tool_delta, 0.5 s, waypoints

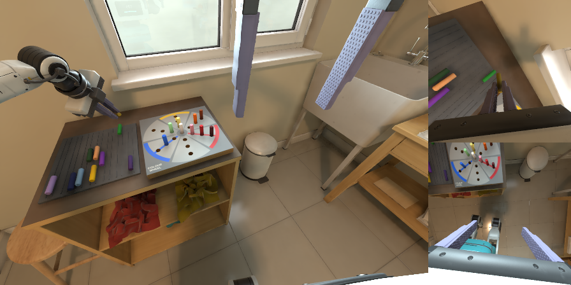R 105 126 210, 0 100 0, 99 0 15, 128. L -379 346 499, -3 85 52, 12 -51 85, 13. Base. Camera 450, 0 71 70, 100 0 0

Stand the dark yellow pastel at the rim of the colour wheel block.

R500500500500500500500 L361560536500467385496 B500500500
